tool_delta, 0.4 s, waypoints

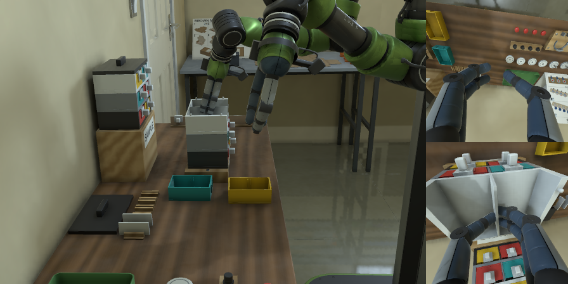R -27 361 1240, -28 95 -13, -2 -14 -99, 0, tips 0 -8 144, 12 6 146, -12 6 146. L 71 246 762, -25 97 2, -4 1 -100, 21, tips 0 20 145, 12 -19 147, -12 -19 147. Base. Camera 542, -1 35 94, 100 3 0

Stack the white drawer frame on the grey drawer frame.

R505498512500500500500t500528482i500476486m500478487 L500500500500500500501t500500499i500501500m500500500 B500500500
